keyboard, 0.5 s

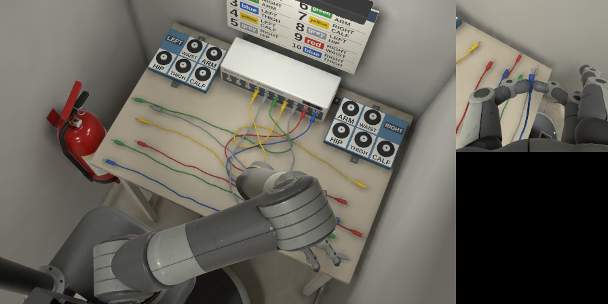R 219 1339 296, 66 72 -23, -8 -24 -97, 4, tips 0 -16 159, 30 99 175, 0 11 161, -30 103 173. Base. Camera 1470, -3 93 36, 100 3 0

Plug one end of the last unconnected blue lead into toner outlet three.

> a38 r22 w99 k6 q22 l1 x4
